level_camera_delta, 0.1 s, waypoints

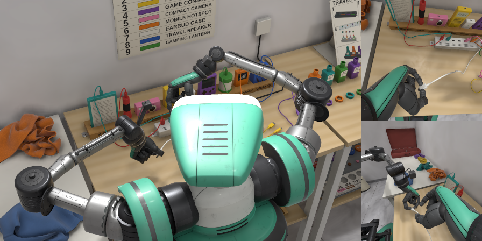R -5 1070 1224, -11 79 -60, -98 0 19, 11, tips 15 28 124, 15 66 125, 7 43 74, -10 40 66, -21 39 60. L -64 1216 1159, 71 70 -4, 54 -59 -59, 2, tips 18 -34 106, 20 -57 108, 7 -45 63, -10 -42 56, -22 -42 51. Base. Camera 1324, 0 67 74, 100 -1 0

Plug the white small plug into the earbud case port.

R496508500501501499501t500500500i500501500m500500500r500500500l500500500 L503492509502504481498t501491496i501509495m500500500r500500500l501501500 B500500500
